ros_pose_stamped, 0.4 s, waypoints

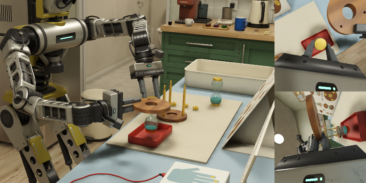R 612 -210 974, 31 95 0, 0 0 -100, 12. L 596 -93 964, 39 -23 -89, -50 -87 0, 39. Base. Camera 1401 -1405 1451, -53 80 -29, 83 56 3
right_pose: {position: {x: 0.6119, y: -0.2105, z: 0.9739}, orientation: {x: -0.699, y: 0.111, z: -0.110, w: 0.698}}
right_gripper: {position: 0.0117}
left_pose: {position: {x: 0.5956, y: -0.0934, z: 0.9638}, orientation: {x: 0.939, y: -0.252, z: 0.225, w: 0.061}}
left_gripper: {position: 0.0391}
base: {forward: 0.0000, left: 0.0000, turn_left: 0.000}

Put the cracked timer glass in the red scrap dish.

right_pose: {position: {x: 0.6119, y: -0.2105, z: 0.9742}, orientation: {x: -0.699, y: 0.112, z: -0.111, w: 0.698}}
right_gripper: {position: 0.0001}
left_pose: {position: {x: 0.5958, y: -0.0933, z: 0.9402}, orientation: {x: 0.939, y: -0.251, z: 0.225, w: 0.061}}
left_gripper: {position: 0.0352}
base: {forward: 0.0002, left: -0.0001, turn_left: 0.000}
